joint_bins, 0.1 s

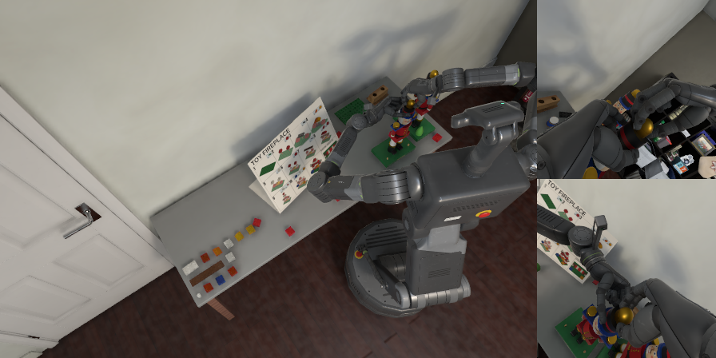R joints 98 33 -93 116 70 -61 47, 421 -6 366, 1 0 -100, 74 68 1, 22, tips 13 26 124, 24 63 125, 6 65 125, -10 40 63, -21 39 57. L joints 29 36 -42 101 117 -34 18, 425 -3 327, -35 -94 -7, -94 35 0, 26, tips 15 -18 124, 14 -73 125, 6 -45 63, -10 -43 55, -22 -42 50. Torso joints 384. Base. Camera -483 598 1684, 46 0 -89, -15 -99 -8

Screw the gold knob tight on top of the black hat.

129 117 128 128 120 100 173 20 129 130 126 128 127 127 128 127 127 128 128 127 128 128 128 128 128 128 128 128 128 128 29 127 128 128 128 128 128 128 128 128 128 128 128 128 128 128 128 128 128 128
